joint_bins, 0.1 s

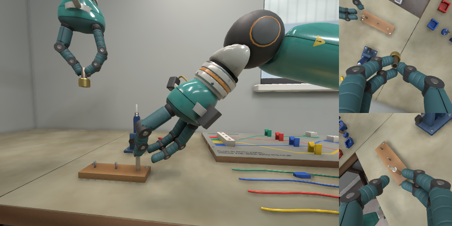R joints 87 47 -53 124 -106 62 -48, 409 75 40, 9 67 -73, 79 -50 -36, 19, tips 0 -19 146, 12 18 146, -12 17 146. L joints 141 81 -89 104 -62 99 167, 459 239 204, -1 1 -100, -40 92 1, 0, tips 0 10 145, 12 -11 146, -12 -3 145. Torso joints 394. Base. Camera 188 11 121, 99 12 -6, 12 -99 0

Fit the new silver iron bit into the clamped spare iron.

128 125 126 125 125 127 128 40 128 128 128 128 128 128 128 128 128 128 128 128 128 128 128 128 0 128 128 128 128 128 128 128 128 128 128 128 128 128
